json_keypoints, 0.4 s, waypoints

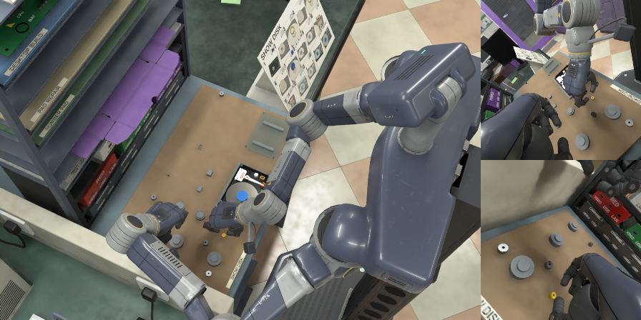R 377 147 911, 0 -3 -100, 97 24 0, 9, tips 18 30 106, 18 65 108, 6 44 74, -10 40 66, -22 39 60. L 470 248 1041, 0 0 -100, 18 98 0, 10, tips 17 -29 106, 18 -65 107, 6 -43 74, -10 -40 66, -21 -39 60. Base. Camera 129 654 2359, 18 -45 -88, -91 -42 3
{"right": {"points": [376.8, 150.4, 1031.0, 363.1, 143.3, 911.2, 391.3, 150.2, 911.0], "thumb": [17.6, 30.0, 106.0], "index": [17.7, 64.5, 107.9], "middle": [6.1, 43.5, 74.4], "ring": [-9.6, 39.7, 66.2], "little": [-21.6, 39.3, 59.7]}, "left": {"points": [470.4, 248.4, 1160.7, 472.6, 263.0, 1040.7, 467.3, 233.9, 1040.7], "thumb": [17.4, -29.3, 106.2], "index": [17.6, -64.5, 107.4], "middle": [6.5, -43.2, 74.2], "ring": [-9.7, -40.4, 66.0], "little": [-21.4, -38.9, 59.6]}, "base": [0.0, 0.0, 0.000]}

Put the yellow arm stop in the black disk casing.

{"right": {"points": [375.3, 150.7, 1013.0, 362.3, 143.4, 893.1, 390.5, 150.5, 893.1], "thumb": [17.7, 30.2, 106.0], "middle": [5.7, 43.6, 73.8], "ring": [-9.5, 39.7, 66.4], "little": [-21.4, 39.3, 59.7]}, "left": {"points": [470.4, 248.6, 1160.6, 472.6, 263.2, 1040.6, 467.3, 234.0, 1040.6], "thumb": [17.4, -29.2, 106.1], "index": [17.5, -64.4, 107.3], "middle": [6.4, -43.3, 74.4], "ring": [-9.8, -40.4, 66.2], "little": [-20.9, -39.0, 58.9]}, "base": [0.0, 0.2, 0.000]}
